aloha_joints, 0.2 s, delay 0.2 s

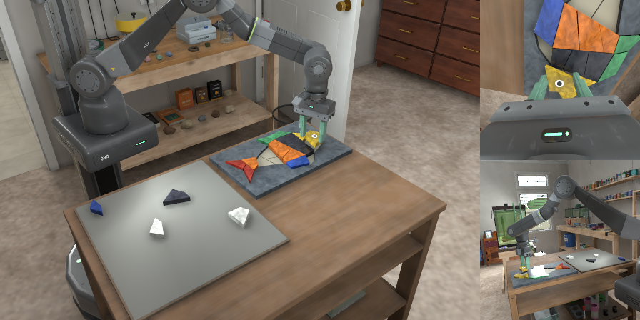R joints -44 63 50 0 68 -59, 587 427 59, 0 0 -100, -97 -23 0, 51. Torso joints 483. Base. Camera 1300 -426 719, -65 52 -56, 64 77 -3
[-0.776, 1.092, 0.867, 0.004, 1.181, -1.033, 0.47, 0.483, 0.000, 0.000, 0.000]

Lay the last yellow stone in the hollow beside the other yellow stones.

[-0.787, 1.102, 0.865, 0.007, 1.170, -1.097, 0.38, 0.483, 0.000, 0.000, 0.000]
